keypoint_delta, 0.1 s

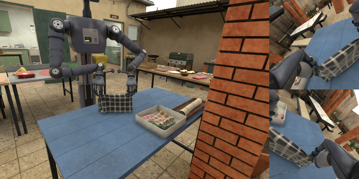R -239 375 967, 0 100 -9, 13 -9 -99, 0, tips 16 41 123, 22 48 125, 8 51 126, -13 46 122, -28 49 109. L -28 376 982, 0 99 -11, -3 11 99, 0, tips 14 -37 125, 22 -50 125, 2 -48 126, -13 -47 122, -27 -49 109. Base. Camera 529, 1 32 95, 100 -4 0

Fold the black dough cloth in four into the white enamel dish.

R501483482501501502502500493t505535479i496477488m497487493r500501500l500501500 L502483481500500498500500498t507457476i495524487m503512493r500500500l500500500 B500500500
